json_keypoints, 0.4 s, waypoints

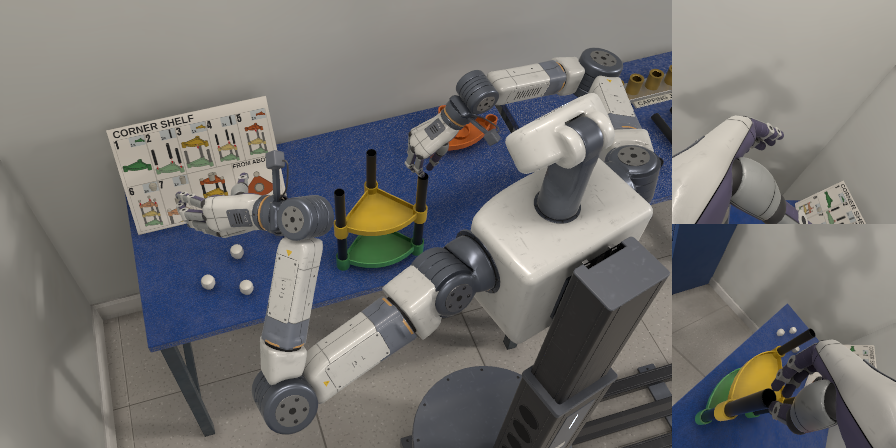R 413 5 337, 11 1 -99, 9 100 2, 9, tips 15 34 125, 24 59 125, 6 59 125, -10 40 66, -21 39 60. L 394 500 617, 89 -9 -45, -11 -99 -3, 96, tips 15 12 123, 21 -106 124, 4 -106 125, -13 -107 122, -28 -104 102. Base. Camera -434 703 1632, 51 -28 -81, -52 -86 -3
{"right": {"points": [400.2, 3.7, 456.5, 411.7, -9.4, 336.8, 414.3, 20.0, 337.5], "thumb": [14.7, 34.5, 124.8], "index": [23.7, 58.9, 125.3], "middle": [6.0, 59.0, 125.3], "ring": [-9.8, 40.1, 65.8], "little": [-21.5, 39.1, 59.9]}, "left": {"points": [287.2, 509.8, 670.7, 387.6, 441.9, 615.3, 400.5, 557.2, 618.9], "thumb": [15.0, 12.0, 123.1], "index": [21.1, -105.7, 124.2], "middle": [4.0, -106.2, 125.3], "ring": [-12.6, -106.9, 121.5], "little": [-28.2, -104.4, 102.2]}, "base": [0.0, 0.0, 0.000]}

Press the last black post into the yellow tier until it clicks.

{"right": {"points": [403.2, 0.8, 427.2, 414.6, -12.4, 307.5, 417.2, 17.2, 308.2], "thumb": [14.8, 34.3, 124.8], "index": [24.1, 59.1, 125.5], "middle": [6.0, 59.2, 125.3], "ring": [-9.7, 40.2, 66.5], "little": [-21.5, 39.1, 59.5]}, "left": {"points": [287.7, 510.3, 670.3, 388.1, 442.4, 615.0, 401.0, 557.6, 618.5]}, "base": [-0.2, -0.6, 0.000]}
